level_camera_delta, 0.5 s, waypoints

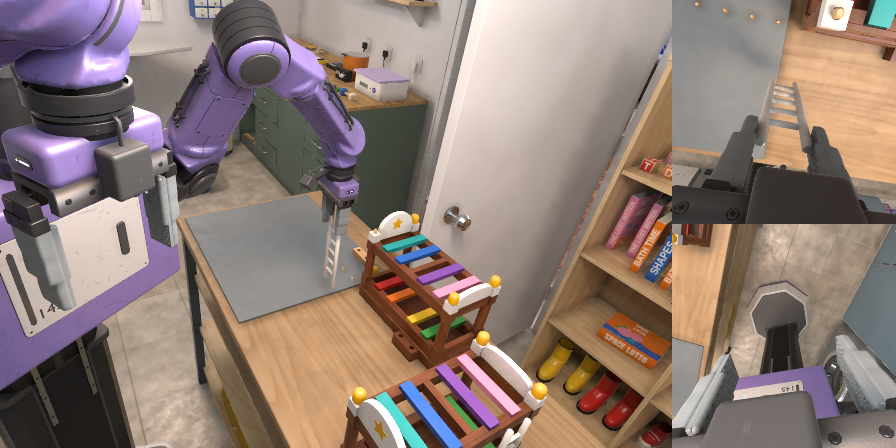R -168 249 306, 0 100 0, -50 0 -87, 94. L 50 550 861, 1 100 1, 51 0 -86, 49. Base. Camera 793, 5 54 84, 100 -10 0

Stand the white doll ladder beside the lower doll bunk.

R500500500500500500500 L576499398499500501491 B500500500
